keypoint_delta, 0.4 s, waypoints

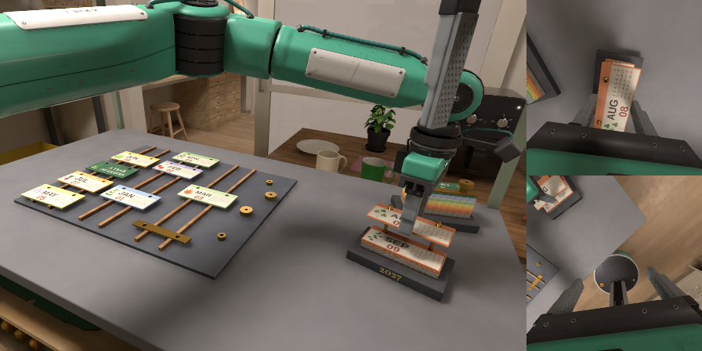R 159 53 178, 0 100 0, 51 0 -86, 110. L 261 288 455, 0 100 -1, -62 -1 -78, 57. Base. Camera 387, 2 43 90, 100 -4 0

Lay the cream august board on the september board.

R500500500500500500500500500 L499515499507500509493500492 B500500500
